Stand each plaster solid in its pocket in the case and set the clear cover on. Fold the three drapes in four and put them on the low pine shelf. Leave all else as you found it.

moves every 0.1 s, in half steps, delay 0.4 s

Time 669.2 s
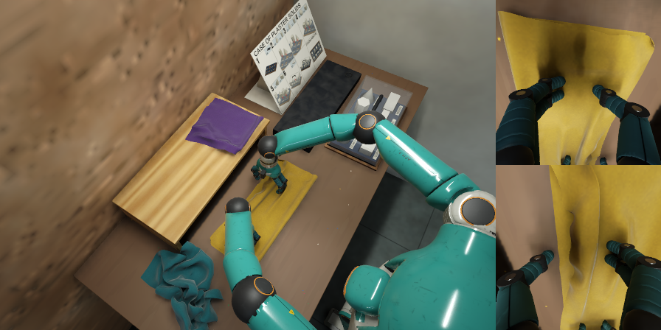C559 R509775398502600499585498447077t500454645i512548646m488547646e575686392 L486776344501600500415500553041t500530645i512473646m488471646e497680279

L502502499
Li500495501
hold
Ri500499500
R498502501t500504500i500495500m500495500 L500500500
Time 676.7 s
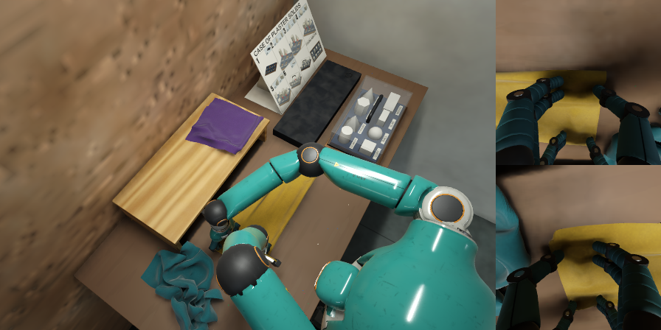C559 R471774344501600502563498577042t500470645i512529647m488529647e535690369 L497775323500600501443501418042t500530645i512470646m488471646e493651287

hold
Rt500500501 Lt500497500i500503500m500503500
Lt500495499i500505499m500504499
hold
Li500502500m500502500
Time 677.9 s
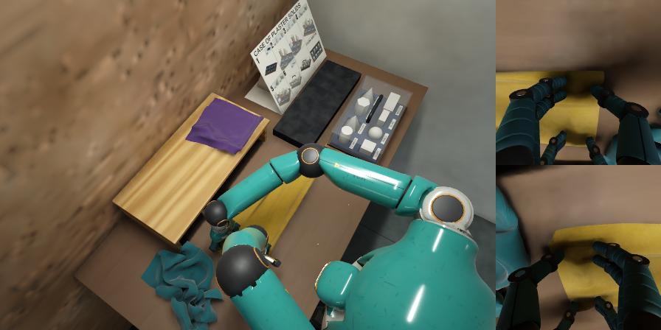C559 R471775344501600502563498577042t500470646i512529646m488529646e535691369 L497776323501600501444501417035t500527644i512474646m488474646e492651287

Rt500499500
hold
hold
Rt500505500i500495500m500494500 Lt500495499i500504500m500504500
Lt500486496i500511498m500511498
R500508500t500505500i500495500 Lt500477492i500518495m500518495
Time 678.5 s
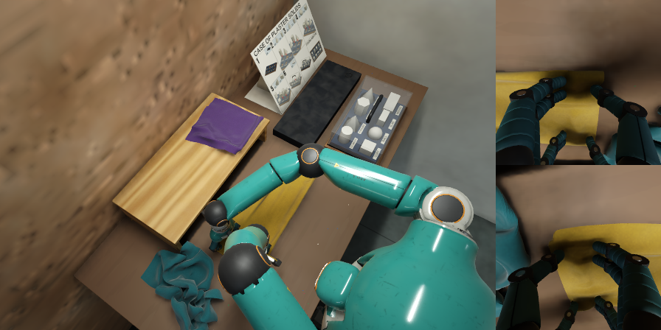C559 R471775344502600502563498577042t500470646i512529647m488529647e534691368 L497776323499600499444499417035t500527645i512474646m488474646e493651287

Rt500505500i500495500m500494500 Lt500477491i500519494m500519494
Rt500505500i500495500 L498506501t500484493i500515495m500515495
Rt500505500i500495500m500495500 L498504501t500490497i500511497m500511497
R503508501t500505500i500495500m500495500 L500504500t500490496
Rt500505500i500495500m500495500 L500508500t500489495i500512496m500511496
Rt500505500i500495500m500495500 Lt500488495i500513496m500512496
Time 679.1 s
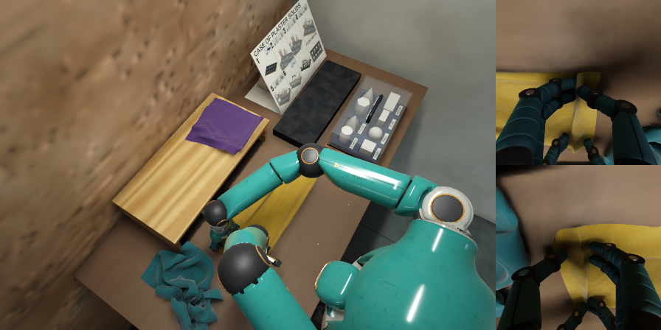C559 R470775344501600502563498577030t500476646i512523646m488523647e534691369 L497776323500600500444499417000t500506639i512489642m488490642e493652287

R500510500t500505500i500496500m500495500
Rt500505500i500496500m500495500 Lt500487494
Rt500505500i500496500m500495500 L499508498t500486494i500513495m500512495
Rt500504500i500496500m500496500
Rt500504500i500496500m500496500
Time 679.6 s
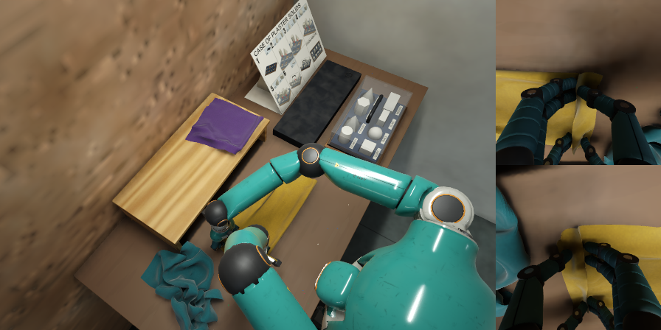C559 R471775344501600502563498577016t500483645i512516646m488516646e535690369 L497776323500600500444500417000t500507640i512490644m488491644e493652288

Rt500499500i500496500m500495500 L500506500t500485493i500514494m500513494
R501508502i500495500m500495500
Ri500495500m500494500 Li500515494
Ri500495500m500494500 Lm500514494
Ri500494500m500497500
R499508498i500494500m500500499
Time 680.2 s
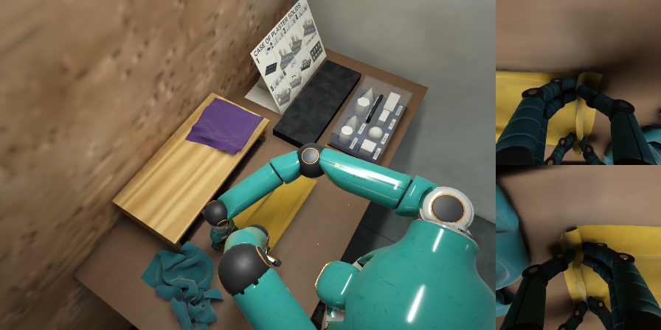C559 R471774344501600502563498577008t500487646i512513647m488511647e535691369 L497776323500600500444500417000t500507641i512490644m488491644e493652287

Rt500506498i500496498m500495498
Rt500516493i500489494m500487494
Rt500525488i500483491m500480491
Rt500523487i500483491m500481490
Rt500521488
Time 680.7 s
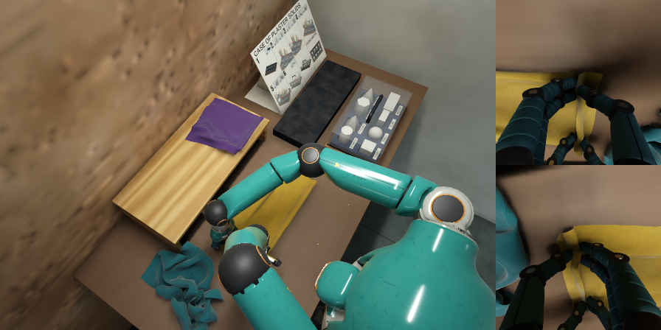C559 R471774344501600502563497577008t500483646i512508647m488508647e535690369 L497776323500600500444500417000t500507641i512490644m488491644e493652287

R500506500m500482491
R500508500 Lt500484492
Rt500521489
R500510500 L500508500
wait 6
R500508500
hold
hold
L500506500
hold
hold
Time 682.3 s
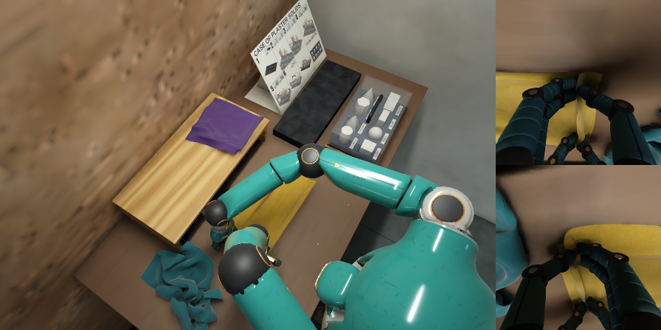C559 R471775344502600502563498577000t500489644i512505645m488505645e535691369 L497776323500600500444499417000t500506641i512490645m488491645e493652287

L500508500
hold
R500510500
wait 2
R501500502 L500498500
R503488501497498499500 L502486499
R504470502496496500500 L504470500503500501500i500516493m500515493
R506456506496494500500 L507458500
R509456506497498499500 L509456499501500502500
R507458507498502497500 L507458500502502503500
R508458509498504497500 L507458500502506503500
R510458508498506497500 L508458502501506502500
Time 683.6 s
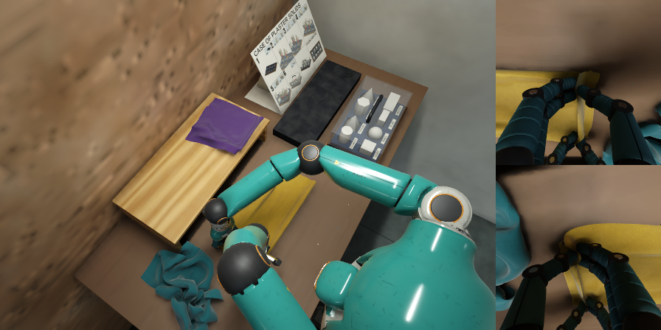C559 R471772344502600500562499578000t500490644i512504645m488505646e535689371 L497773323499600501444500417000t500506642i512489645m488491645e494648286

R510458508497506495500 L510458501501506502500
R510460508497506495500 L508458502502506503500
R507468507498504497500 L507468500
R504476507 L506478501501502502500i500517493
R502490503499502498500 L503488501
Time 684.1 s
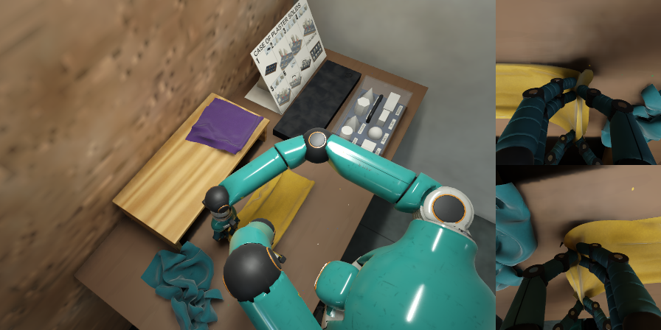C559 R474759346503600498563500578000t500490644i512504645m488505646e538681375 L499760324497600503441500419000t500506642i512490645m488491645e497638283

R501498502 Lt500484491
Lm500516493
Lt500483491
hold
Li500517492
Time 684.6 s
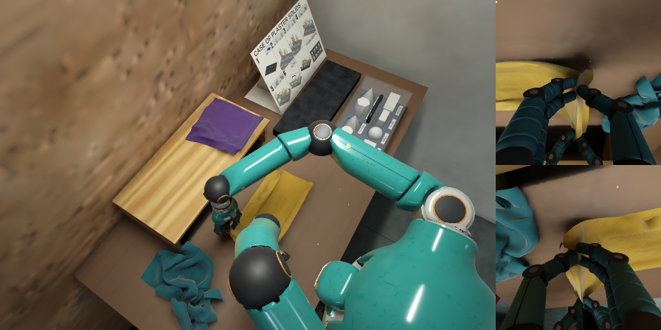C559 R476751347505600496566500576000t500490644i512504645m488505646e540677377 L500752324494600505439500421000t500507642i512490646m488491645e500631279

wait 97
R502486503500502500500 L502486499500502500500
R504468507498504501500 L503470501498506501500
R508450509497508502500 L504452502499508503500
R510438512496510500500 L505440504499510503500e500468467
R511432514497510499500 L505434504498510504500e497472466
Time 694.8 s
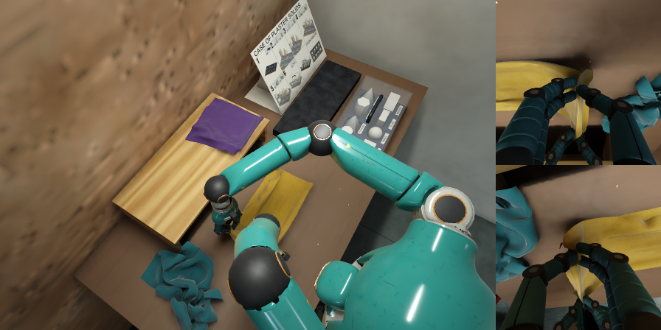C559 R476751347506600496566500575000t500490644i512504645m488505646e540677377 L500752324495600504439500421000t500507642i512490646m488491645e500631279

R511432514497512499500 L504434502498510504500e505468466
R513432513496512500500 L504434502498510504500e506470468
R511430514496510500500 L505432504498510504500
R511432514496510500500 L505434504498512504500
R510430512496512500500 L502434503499512503500
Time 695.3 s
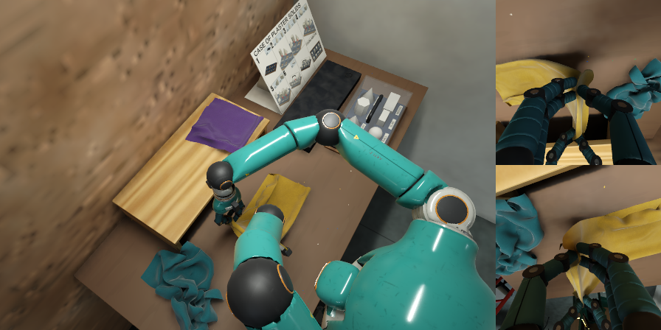C559 R478738350504600493571502571000t500490644i512504645m488505646e544670381 L501738325492600504433498426000t500507642i512490646m488491645e500624272

R512432511497514502500 L500436500498512504500
R512436511497516502500 L497438499499514506500
R512440511495520503500 L494442499497518507500
R513444509496522505500 L492446495497522507500
R513446509497524507500e533468510 L490448495498524508500
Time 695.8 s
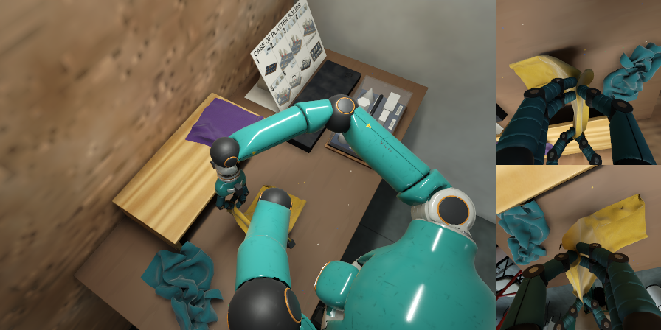C559 R481721353502599489577505564000t500491644i512504645m488505646e550661385 L502722326489599504426495433000t500507642i512490646m488491645e502617264

R513446509495526508500e533468510 L488448496496524509500
R512446507494526506500e531472508 L488448496496522509500e492494477
R512450507494524506500 L487450494498522508500e481502474
R512446507495524508500 L485446495498524508500e487498473
R512448507495524508500 L485448495495524508500
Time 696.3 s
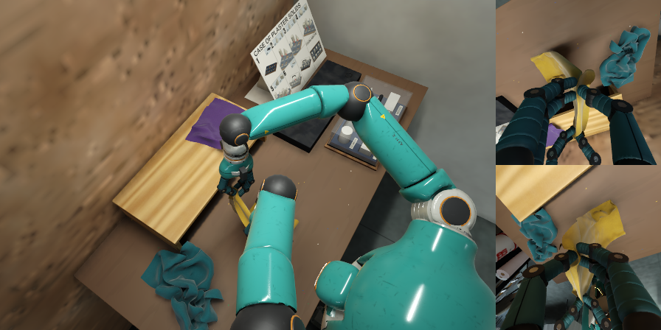C559 R484703355494599486588512546000t500491644i512504645m488505646e557653388 L500704326484599504415488449000t500507642i512490646m488491645e503612256

R510444505495524508500 L487448494496524509500
R508450505494524506500 L485452495496524509500
R502450503497524507500 L480452494498522508500
R499454503499524510500 L478456495499522510500e490500478
R497458499501524513500 L473458496501520513500e486504478
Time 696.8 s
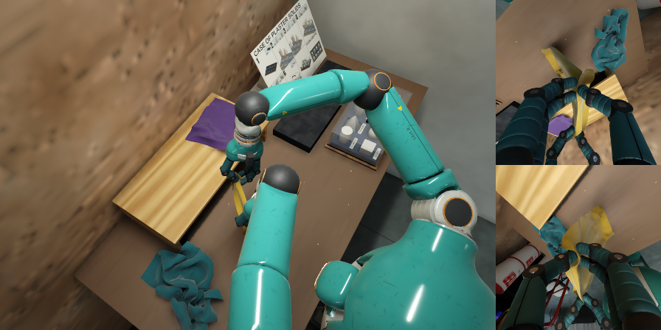C559 R487688357483597484595520524000t500491644i512504645m488505646e566646390 L496689325477597506407480469000t500507642i512490646m488491645e501611249

R496464498502522515500 L472462497502518515500m500517492e486504478
R493466497502520515500 L470466498504518517500
R491464496502520515500 L468466499504520517500
R490470495502520515500 L467468497502520515500t500482490
R488466493502520515500 L466466498504518514500
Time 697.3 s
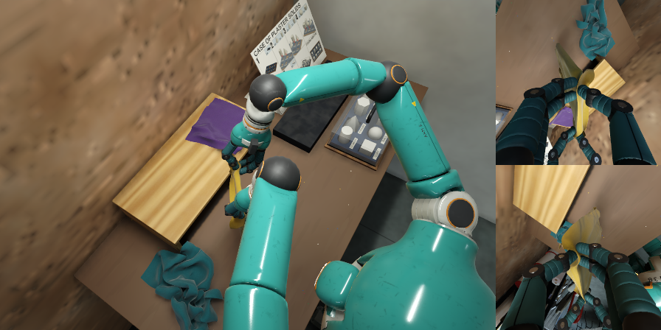C559 R488675357471595487596529501000t500491644i512504645m488505646e572640390 L490676324470595511405471490000t500507642i512490646m488491646e499611243

R488466493502520515500 L466466498505518516500e487506475
R488466493502520515500 L466466498504518517500e480512477
R487468491502522515500 L466468498504518517500e482512476
R487468491504522517500e504476483 L466466498504518517500
R488466493504520517500e508474483 L467464497504520517500
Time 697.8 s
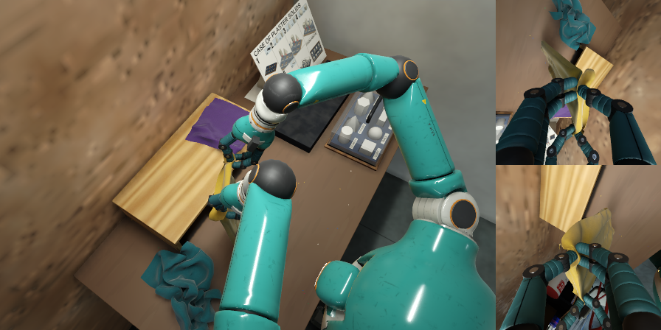C559 R485665357456590497589543484000t500491643i512504645m488505646e575635389 L481667323459589520410458506000t500507642i512490646m488491646e497611237

R490464492504520517500 L467464497505520516500
R488472493502520515500 L465472497502518515500
R487466494502520515500 L464466499502518515500
R487466494502520515500 L466466498504518517500
R488468493502520515500 L466468495505518516500
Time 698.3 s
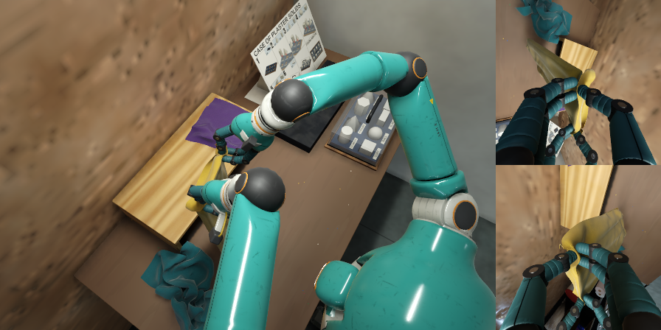C559 R481655355443582510576556469000t500491643i512504645m488505646e576629385 L471657323451581531420444520000t500507642i512490646m488491646e493613230

R492474495503518512500 L472476497503514512500
R493482497501512509500 L479482497503510508500
R497492502500506504500 L487490499
L494498499
R500500504
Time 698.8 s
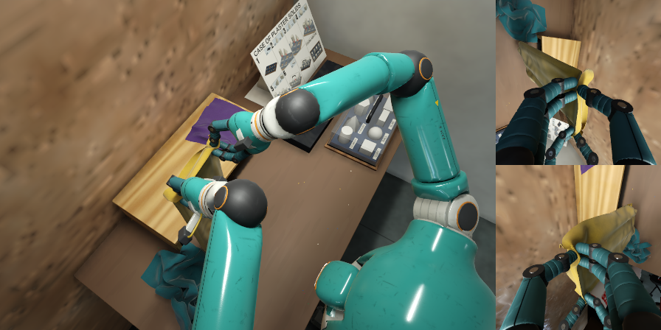C559 R478646353436573523560567457000t500491643i512504645m488505646e575624379 L462648323447573543434432532000t500507642i512491646m488491646e490615223

hold
hold
hold
hold
hold
